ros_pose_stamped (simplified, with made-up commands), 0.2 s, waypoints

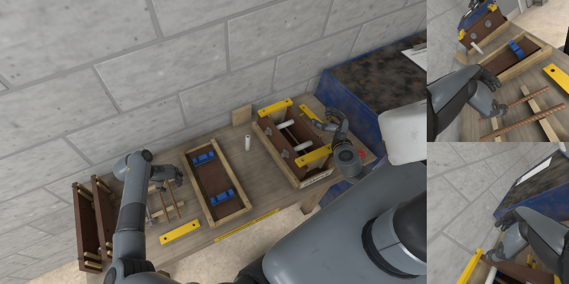R 423 -435 193, 98 3 -21, 3 -100 -1, 61, tips 17 8 124, 27 85 125, 6 86 124, -13 40 66. L 563 192 82, -4 8 -100, 6 100 7, 43, tips 17 -17 123, 26 -76 125, 6 -76 124, -15 -76 121. Base. Camera 99 185 931, 52 -23 -82, -53 -84 -10
right_pose: {position: {x: 0.4228, y: -0.4353, z: 0.1934}, orientation: {x: -0.777, y: -0.009, z: -0.629, w: 0.011}}
right_gripper: {position: 0.0611}
right_thumb: {thumb_x: 0.0169, thumb_y: 0.0077, thumb_z: 0.1239}
right_index: {index_x: 0.0270, index_y: 0.0851, index_z: 0.1251}
right_middle: {middle_x: 0.0056, middle_y: 0.0856, middle_z: 0.1244}
right_ring: {ring_x: -0.0131, ring_y: 0.0399, ring_z: 0.0665}
left_pose: {position: {x: 0.5629, y: 0.1924, z: 0.0821}, orientation: {x: -0.030, y: -0.999, z: -0.037, w: 0.020}}
left_gripper: {position: 0.0426}
left_thumb: {thumb_x: 0.0167, thumb_y: -0.0173, thumb_z: 0.1232}
left_index: {index_x: 0.0262, index_y: -0.0765, index_z: 0.1245}
left_middle: {middle_x: 0.0056, middle_y: -0.0764, middle_z: 0.1245}
left_ring: {ring_x: -0.0152, ring_y: -0.0761, ring_z: 0.1212}
base: {forward: 0.0000, left: 0.0000, turn_left: 0.000}

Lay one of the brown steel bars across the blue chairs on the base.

right_pose: {position: {x: 0.4228, y: -0.4355, z: 0.1933}, orientation: {x: -0.777, y: -0.009, z: -0.630, w: 0.011}}
right_thumb: {thumb_x: 0.0170, thumb_y: 0.0073, thumb_z: 0.1238}
right_index: {index_x: 0.0266, index_y: 0.0853, index_z: 0.1250}
right_ring: {ring_x: -0.0131, ring_y: 0.0399, ring_z: 0.0666}
left_pose: {position: {x: 0.5635, y: 0.2003, z: 0.0705}, orientation: {x: -0.080, y: -0.997, z: -0.010, w: 0.006}}
left_thumb: {thumb_x: 0.0166, thumb_y: -0.0169, thumb_z: 0.1232}
left_index: {index_x: 0.0262, index_y: -0.0770, index_z: 0.1246}
left_middle: {middle_x: 0.0056, middle_y: -0.0766, middle_z: 0.1244}
left_ring: {ring_x: -0.0156, ring_y: -0.0762, ring_z: 0.1212}
